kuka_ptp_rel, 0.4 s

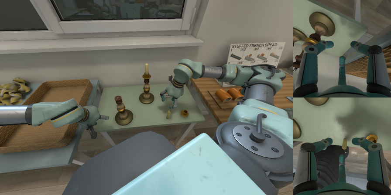R joints 74 77 -78 130 -127 100 -19, 367 -351 845, 10 7 -99, -75 -65 -12, 58, tips 0 -37 147, 32 19 147, -32 18 146. L joints 102 27 -115 129 -143 75 -150, 455 55 852, 40 -19 -90, -41 84 -36, 50, tips 0 33 147, 29 -17 147, -29 -16 147. Torso joints 285. Base. Head -29 48. Camera 94 -40 1318, 59 -32 -74, -48 -88 0

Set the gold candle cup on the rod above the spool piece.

R: PTP_REL {A1 -4.41, A2 10.78, A3 -3.21, A4 -3.59, A5 2.55, A6 -6.83, A7 -28.32}
L: PTP_REL {A1 -0.03, A2 0.04, A3 -0.01, A4 -0.07, A5 0.05, A6 -0.08, A7 -0.07}
L: GRIP(50.4)
